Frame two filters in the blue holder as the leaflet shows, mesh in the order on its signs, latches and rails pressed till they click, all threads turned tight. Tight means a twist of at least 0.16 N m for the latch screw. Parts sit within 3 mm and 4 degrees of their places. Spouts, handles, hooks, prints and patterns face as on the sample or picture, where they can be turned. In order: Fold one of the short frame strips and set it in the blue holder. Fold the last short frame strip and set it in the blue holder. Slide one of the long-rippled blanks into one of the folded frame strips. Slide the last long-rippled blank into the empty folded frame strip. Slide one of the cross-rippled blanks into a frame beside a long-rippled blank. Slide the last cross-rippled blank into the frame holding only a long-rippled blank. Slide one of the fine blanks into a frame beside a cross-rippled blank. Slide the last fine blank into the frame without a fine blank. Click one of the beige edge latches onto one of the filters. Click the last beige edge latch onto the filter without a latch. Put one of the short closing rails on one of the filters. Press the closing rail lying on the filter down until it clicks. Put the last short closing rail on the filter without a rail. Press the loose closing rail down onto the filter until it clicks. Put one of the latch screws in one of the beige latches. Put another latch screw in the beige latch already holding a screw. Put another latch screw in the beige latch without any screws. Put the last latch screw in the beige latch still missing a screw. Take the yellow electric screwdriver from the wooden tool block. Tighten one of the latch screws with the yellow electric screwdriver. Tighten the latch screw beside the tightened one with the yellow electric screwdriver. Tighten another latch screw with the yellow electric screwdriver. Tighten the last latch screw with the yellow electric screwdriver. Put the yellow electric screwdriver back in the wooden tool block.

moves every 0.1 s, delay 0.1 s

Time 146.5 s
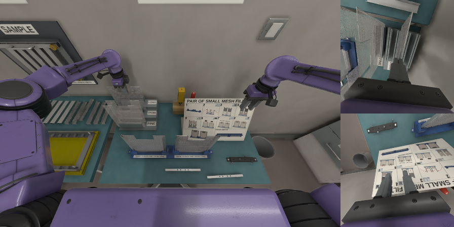C555 R594610336500600500400500500032e620534259 L432625377500600500500500600002e404553299 E500555

L500452500
L500447499e504482496
L501441499e506481496
L502435498e507479495
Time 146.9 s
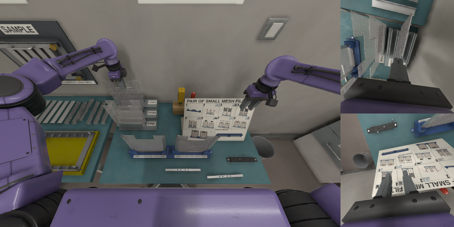C555 R594610336500600500400500500032e620534260 L432612377500600500500500600002e405548298 E500555

L504431493500500499500
L508432484
L513438472
L519445461499500499500
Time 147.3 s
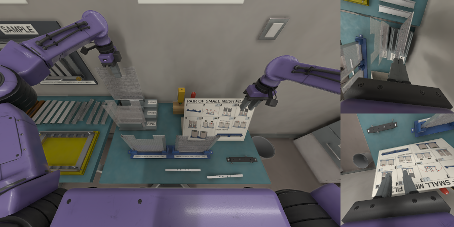C555 R594610336500600500400500500032e620534259 L433590375501600500500500600002e406540295 E500555

L523456451499500498500
L526465444e480478468
L529474440
L530480437499500498500
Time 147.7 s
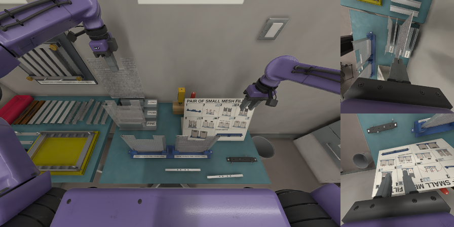C555 R594610336500600500400500500032e620534260 L441572358503600501500499600002e400529283 E500555

L531485436
L532488434499500498500
L532489434e487489471
L532489434499500498500e489491473
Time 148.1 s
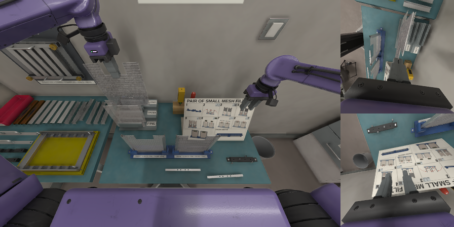C555 R594610336500600500400500500032e620534260 L452566337504600501500499600002e395523272 E500555

L532490434e492491475
L532491435499500498500e493494479
L532495435e493498485
L530500439e492504494
